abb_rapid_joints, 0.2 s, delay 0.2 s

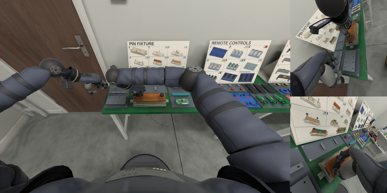R joints 84 -6 -95 77 63 -114 142, 510 48 877, 0 1 -100, 46 -89 -1, 18, tips 15 29 124, 24 61 125, 6 61 125, -10 42 56, -22 42 51. L joints 63 70 -62 111 94 -60 -19, 493 262 925, 0 0 -100, -58 81 -1, 11, tips 18 -28 106, 17 -66 108, 7 -43 74, -10 -40 66, -21 -39 59. Torso joints 643. Base. Head 0 52. Camera 125 1 1347, 62 0 -79, 0 -100 0
T_ROB_R: MoveAbsJ [83.7,-5.7,-95.1,77.3,63.2,-114.1,142.4], vmax, fine, tool0;
T_ROB_R: g_MoveTo 17.9;
T_ROB_R: Set_thumb [15.1,28.6,124.1];
T_ROB_R: Set_index [24.2,61.5,125.1];
T_ROB_R: Set_middle [6.1,61.5,125.3];
T_ROB_R: Set_ring [-10.1,42.3,56.1];
T_ROB_R: Set_little [-21.7,41.6,51.0];
T_ROB_L: MoveAbsJ [62.8,70.5,-61.8,110.9,94.1,-59.6,-19.2], vmax, fine, tool0;
T_ROB_L: g_MoveTo 11.4;
T_ROB_L: Set_thumb [17.5,-28.1,106.1];
T_ROB_L: Set_index [17.4,-65.9,108.3];
T_ROB_L: Set_middle [6.5,-43.2,74.1];
T_ROB_L: Set_ring [-9.6,-40.1,65.9];
T_ROB_L: Set_little [-21.2,-38.9,59.3];
Set_torso [643.0];
Set_base [0.0,0.0,0.0];
Set_head [0.0,52.0];

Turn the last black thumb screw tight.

T_ROB_R: MoveAbsJ [87.0,-12.1,-99.8,62.3,79.5,-115.6,160.0], vmax, fine, tool0;
T_ROB_R: g_MoveTo 3.0;
T_ROB_R: Set_thumb [16.6,40.8,120.9];
T_ROB_R: Set_index [23.0,55.2,123.1];
T_ROB_R: Set_middle [5.8,53.4,122.5];
T_ROB_R: Set_ring [-10.6,41.9,56.5];
T_ROB_R: Set_little [-21.3,41.6,51.0];
T_ROB_L: MoveAbsJ [62.8,70.5,-61.8,110.9,94.2,-59.6,-19.2], vmax, fine, tool0;
T_ROB_L: g_MoveTo 11.6;
T_ROB_L: Set_thumb [17.4,-28.0,106.1];
T_ROB_L: Set_index [17.3,-65.9,108.2];
T_ROB_L: Set_middle [6.5,-43.3,74.3];
T_ROB_L: Set_ring [-9.7,-40.0,65.8];
T_ROB_L: Set_little [-21.1,-38.8,59.0];
Set_head [-0.1,52.0];
